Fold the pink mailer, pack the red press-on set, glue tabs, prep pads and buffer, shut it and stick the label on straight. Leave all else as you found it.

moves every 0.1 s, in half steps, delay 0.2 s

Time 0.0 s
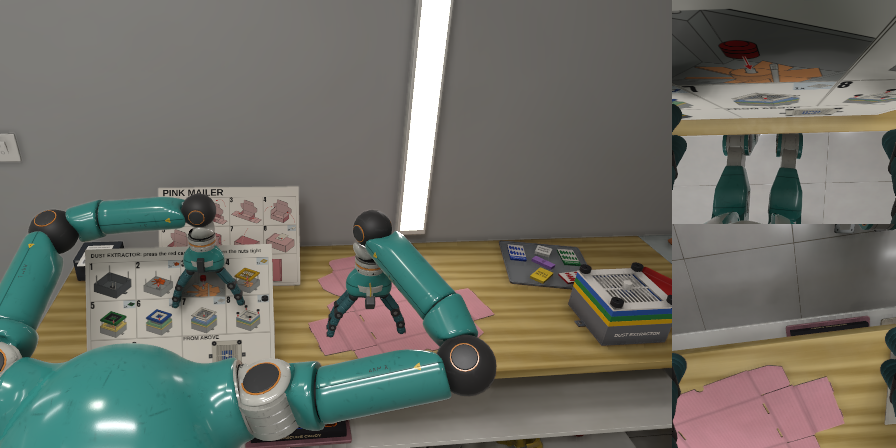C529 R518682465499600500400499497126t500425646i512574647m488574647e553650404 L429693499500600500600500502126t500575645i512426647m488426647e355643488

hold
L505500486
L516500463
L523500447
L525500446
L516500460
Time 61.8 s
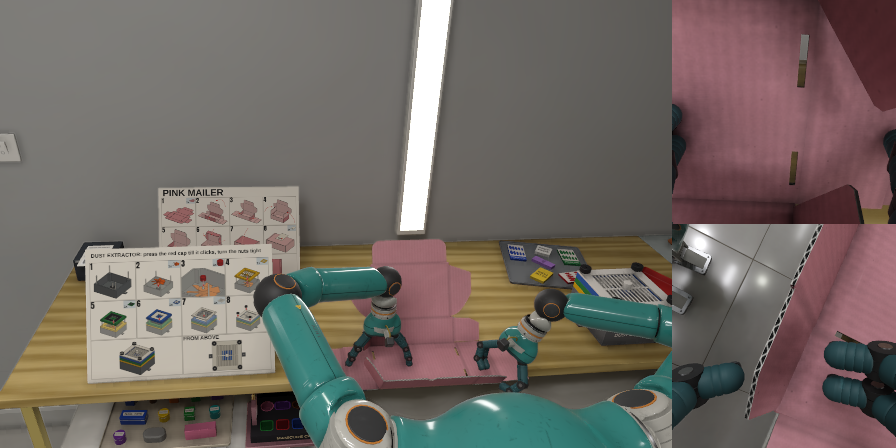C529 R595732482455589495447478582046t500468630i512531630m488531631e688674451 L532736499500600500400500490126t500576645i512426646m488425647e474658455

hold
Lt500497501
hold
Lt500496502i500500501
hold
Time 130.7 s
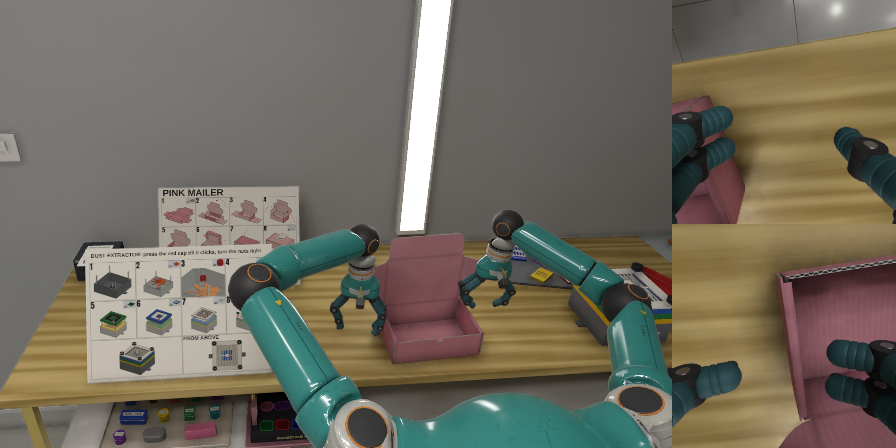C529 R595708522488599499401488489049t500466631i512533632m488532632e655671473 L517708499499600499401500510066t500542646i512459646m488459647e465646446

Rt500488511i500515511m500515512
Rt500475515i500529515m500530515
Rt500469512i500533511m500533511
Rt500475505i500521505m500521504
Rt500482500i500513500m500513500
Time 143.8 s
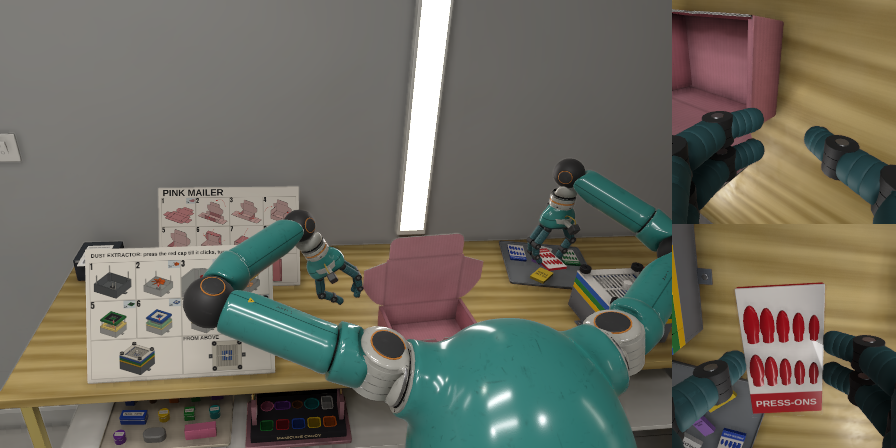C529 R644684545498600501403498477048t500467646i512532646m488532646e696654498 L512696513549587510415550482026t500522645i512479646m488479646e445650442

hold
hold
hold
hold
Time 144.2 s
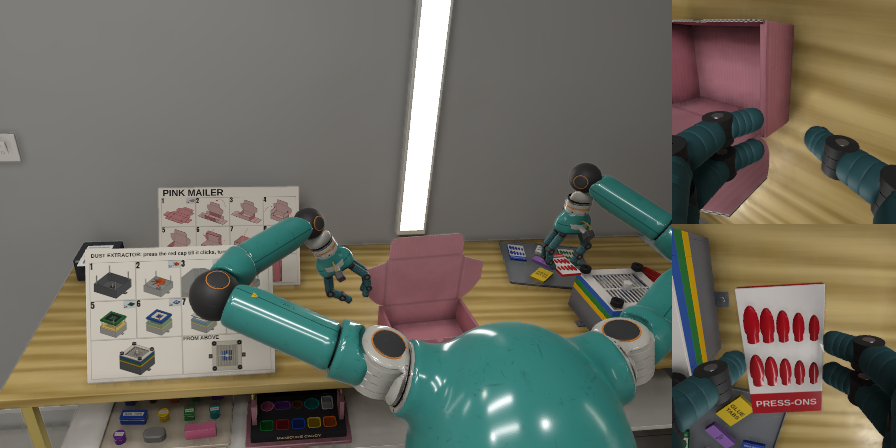C529 R649685541498600501402498481048t500467646i512532646m488532646e699654491 L516696514549587508414550485026t500522645i512479646m488479646e446650446

hold
R496502499
R473510488
R446518475
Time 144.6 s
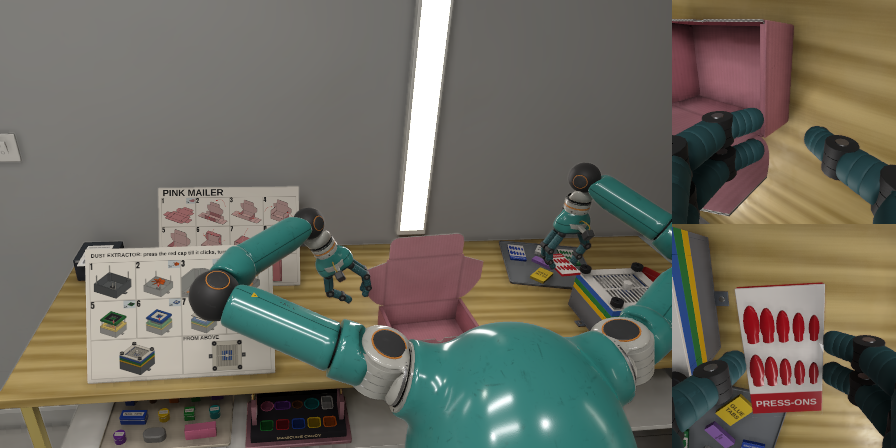C529 R649685541498600501402499481048t500467646i512532646m488532646e699654492 L516696514549587508415550485026t500522645i512479646m488479646e446650446

R423526464
R410532460
R406534456
R406534456e459504539
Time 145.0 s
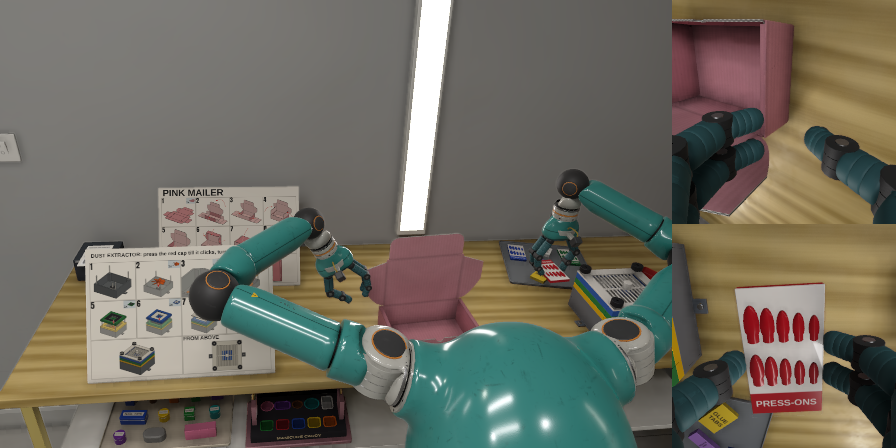C529 R638688536499600501402499481048t500467646i512532646m488532646e697656495 L516696514549587508415550485026t500522645i512479646m488479646e446650446

R405534460
R403532467
R399532477
R398534487
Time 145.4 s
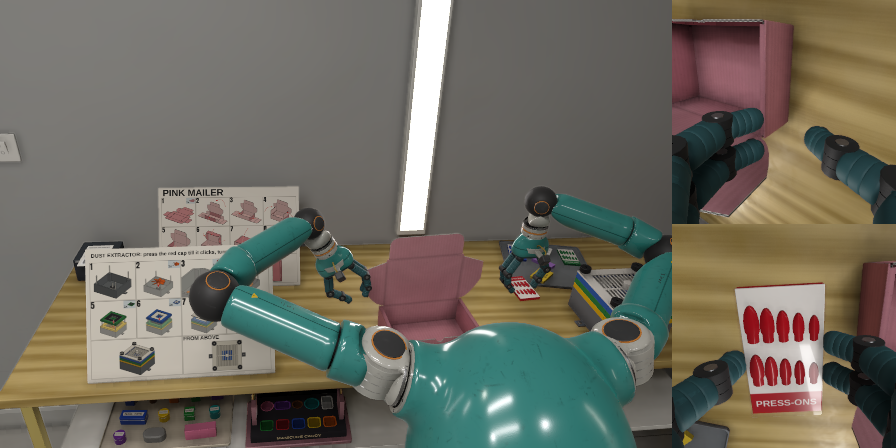C529 R615697526499600500402499481048t500467646i512532646m488532646e684658507 L516696514549587508414550485026t500522645i512479646m488479646e446650446

R397536497
R398534504e409512539 L496502499
R397534506e407510532 L473512485
R400532506 L450522471
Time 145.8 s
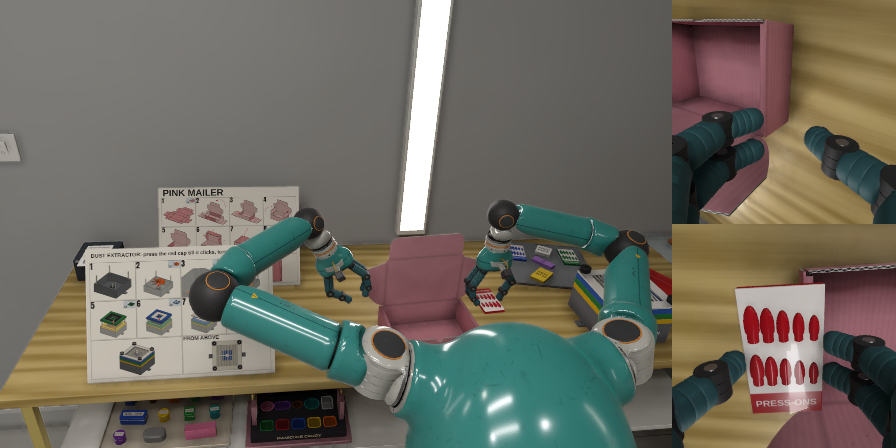C529 R593704523500600499402499481048t500467646i512532646m488532646e664661517 L515696514549587508414550485026t500522645i512479646m488479646e446650445

R411530503 L440528464
R428522502 L443524467
R459514502 L464516479
R487504502501498501500 L487506493
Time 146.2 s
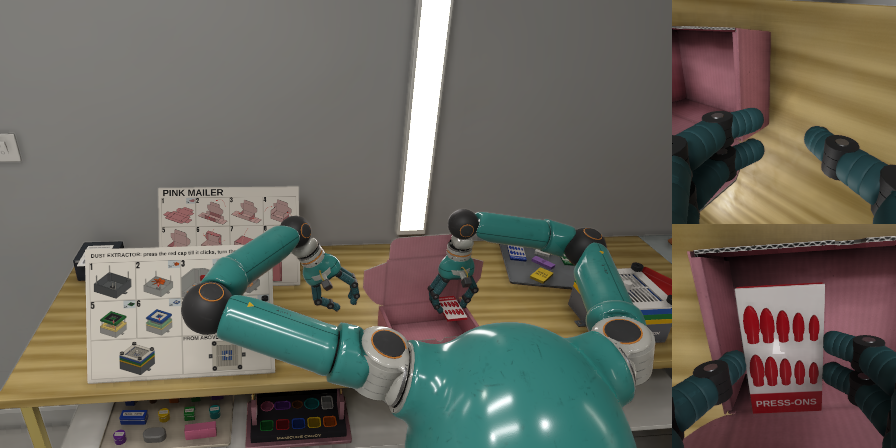C529 R574710524500600499402499481048t500467646i512532646m488532646e649664521 L507700509549587508415550485026t500522645i512479646m488479646e445652436

R501500501
hold
L500500500500498500500
hold
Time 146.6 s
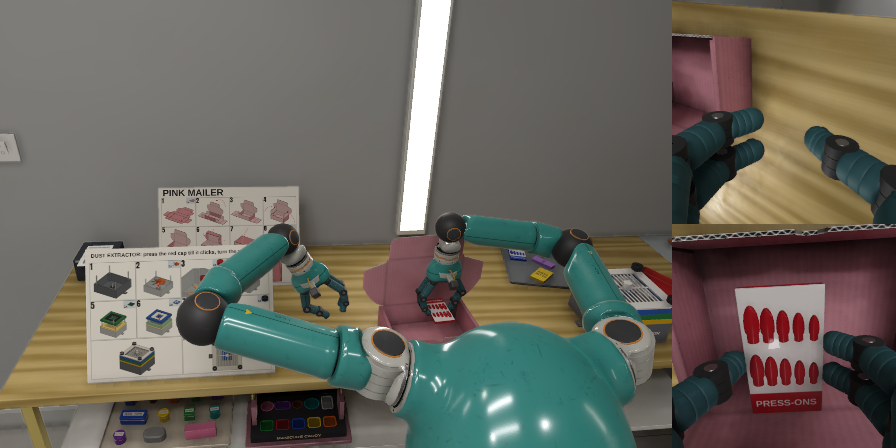C529 R569712524499600500402499480048t500467646i512532646m488532646e644665521 L502702506549587508415550485026t500522645i512479646m488479646e444652432

R500512500
R500534500
R500552500
R500564500
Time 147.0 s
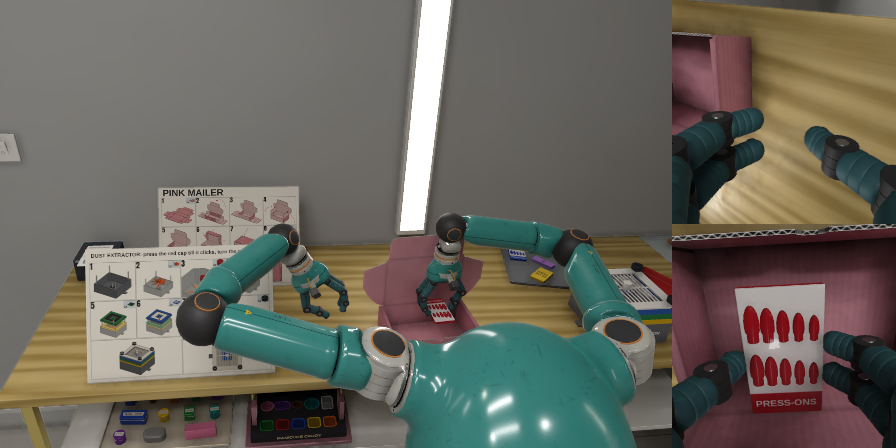C529 R569714524499600500402499480048t500467646i512532646m488532646e644667522 L502702506549587509415550484026t500522645i512479646m488479646e444652432

R500566500
R500558500e503526500
R500546500e504518499
R500534500
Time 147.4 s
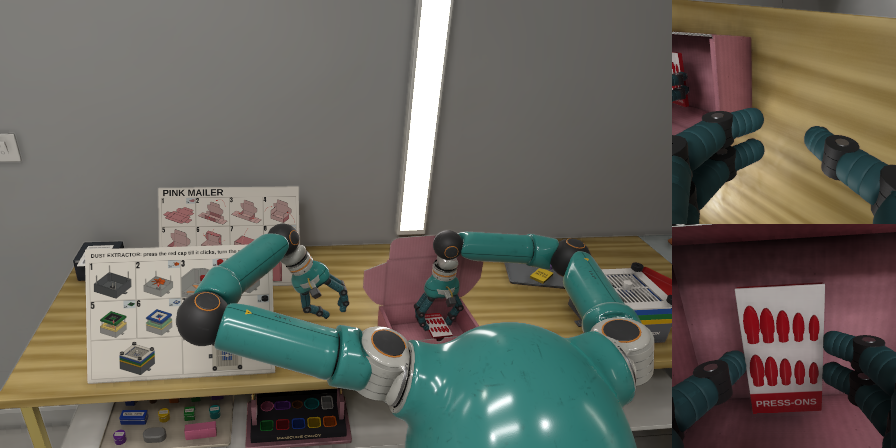C529 R569727524499600500402499480048t500467646i512532646m488532646e645674522 L502702506549587509415550484026t500522645i512479646m488479646e444652432

R500522500
hold
Rt500504499i500497499m500496499
R500500500t500501500i500499500m500500501
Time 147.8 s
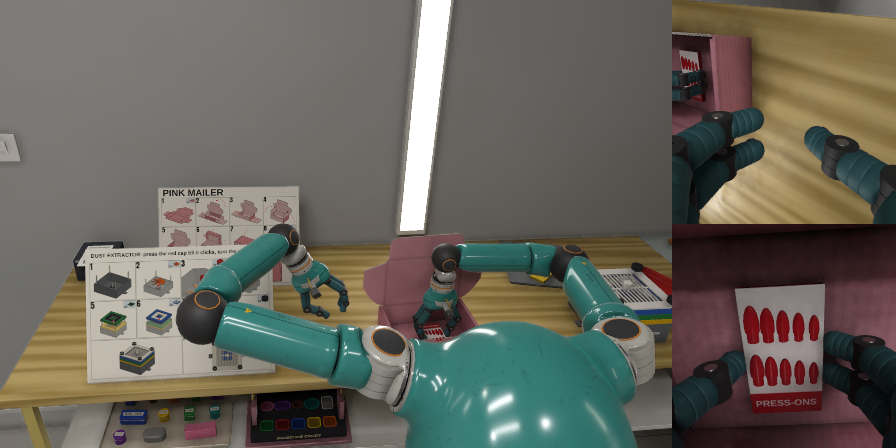C529 R569734524499600500402499480048t500467646i512532646m488532646e645676522 L502702506549587509415550484026t500522645i512479646m488479646e444652432

Rt500498500i500502500m500502500
Rt500497500i500503500m500503500
Rt500496500i500504500m500504500
Rt500493500i500507500m500507500
Ri500505500m500508500
Rm500508500
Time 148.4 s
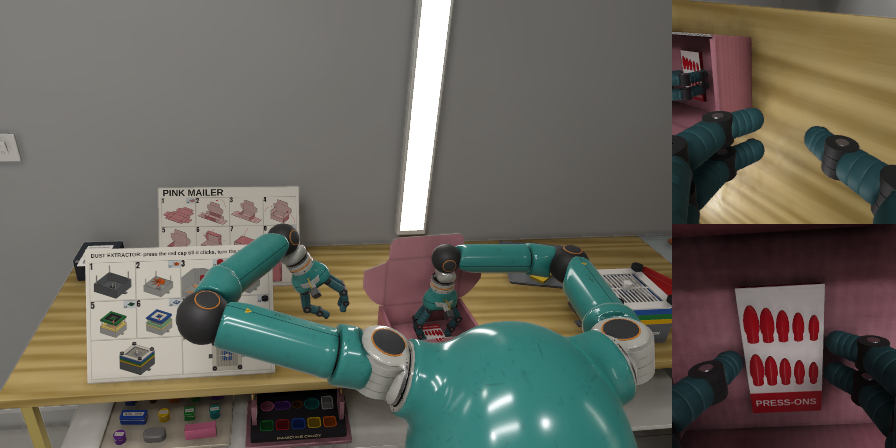C529 R569734524499600500402499480057t500462646i512537646m488536647e645676522 L502702506549587509415550484026t500522645i512479646m488479646e444652432

Rt500499500
Ri500501500m500501500
R500498500m500499500
Rm500498500
R500496500m500498500
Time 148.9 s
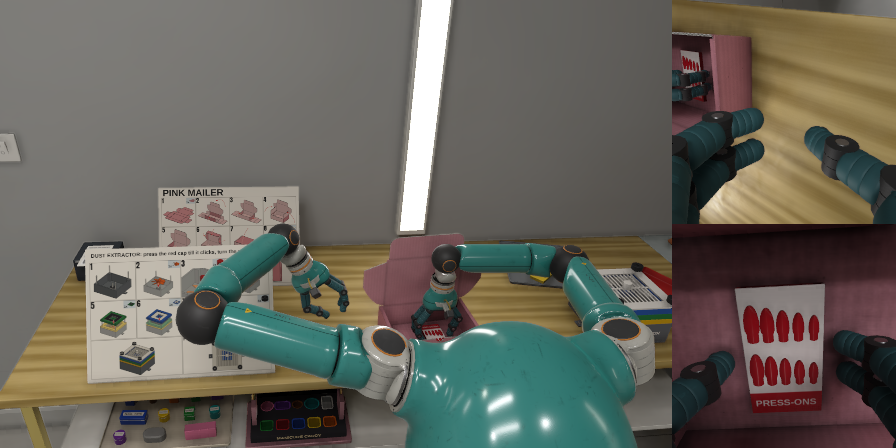C529 R569734524499600500402499480066t500458646i512540646m488543647e645676522 L502702506549587509415550484026t500522645i512479646m488479646e444652432

R500494500
R500478500
R500452500
R504428501t500502500i500498500m500498500
